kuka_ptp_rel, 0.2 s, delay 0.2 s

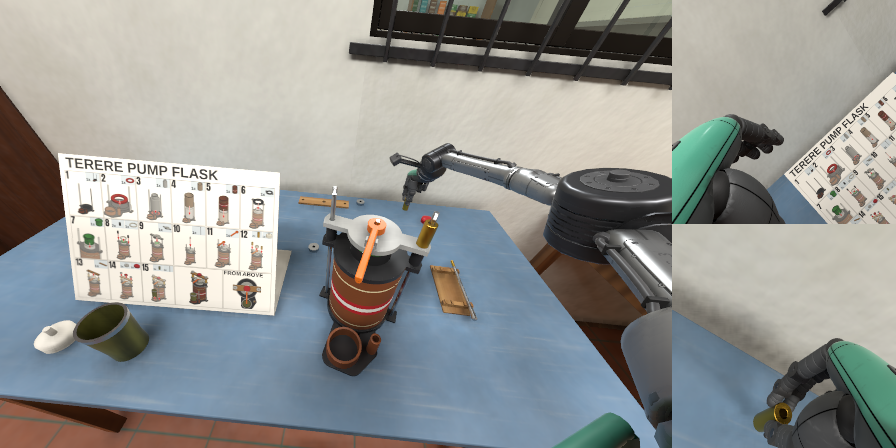R joints 106 48 -111 49 81 -44 38, 713 -492 66, 1 0 -100, 89 -46 1, 11, tips 15 32 125, 24 57 126, 7 59 125, -10 40 58, -21 40 53. L joints 75 75 0 100 106 -96 -7, 432 371 471, 30 -21 -93, -76 54 -36, 96, tips 15 12 123, 21 -106 124, 4 -106 125, -13 -107 122, -28 -104 102. Torso joints 163. Base. Head -19 27. Camera 189 -29 473, 71 -29 -64, -31 -95 7

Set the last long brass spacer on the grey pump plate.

R: PTP_REL {A1 0.16, A2 0.14, A3 -0.03, A4 0.30, A5 -0.14, A6 -0.09, A7 0.17}
R: GRIP(0.0)
R: SET_thumb({thumb_x -1.0, thumb_y -0.3, thumb_z -0.7})
L: PTP_REL {A1 -0.17, A2 0.08, A3 0.22, A4 0.04, A5 0.09, A6 -0.01, A7 0.00}
